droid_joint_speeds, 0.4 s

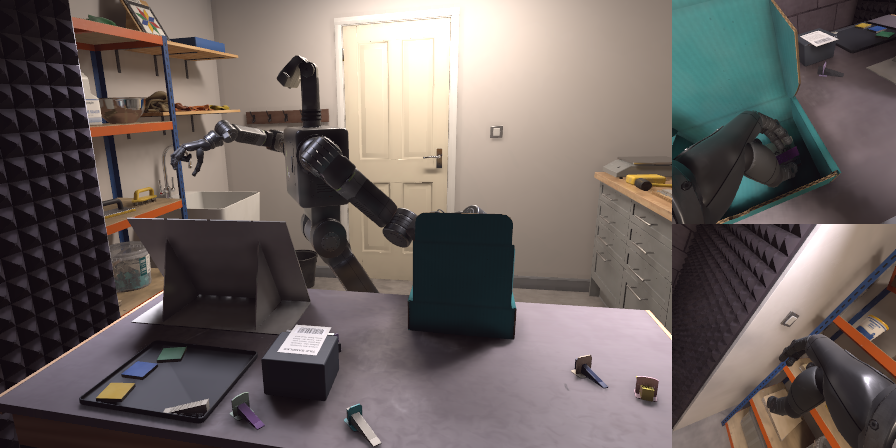R joints 70 89 -55 132 65 -48 39, 425 -299 1204, 41 11 -91, 87 24 42, 57, tips 15 10 124, 24 83 126, 7 83 125, -10 40 67, -21 39 59. L joints -45 3 112 89 81 -93 -28, -181 577 942, 35 -25 -90, -50 -86 5, 27, tips 15 -25 125, 24 -68 126, 6 -67 125, -10 -41 65, -22 -40 59. Torso joints 391. Base. Camera 308 1561 1414, -24 -94 -24, -97 25 -4

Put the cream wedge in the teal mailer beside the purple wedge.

[0.00, 0.00, 0.00, 0.00, 0.01, -0.01, 0.00, 0.40, 0.000, 0.000, 0.000, 0.000, 0.000, 0.000, 0.000, 0.000, 0.000, 0.000, 0.000, 0.000, 0.000, 0.000, 0.000, -0.18, 0.09, 0.19, 0.18, 0.17, -0.21, 0.32, 0.71, 0.000, 0.000, 0.000, 0.000, 0.000, 0.000, 0.000, 0.000, 0.000, 0.000, 0.000, 0.000, 0.000, 0.000, 0.000, -0.002, 0.000, 0.000, 0.000]
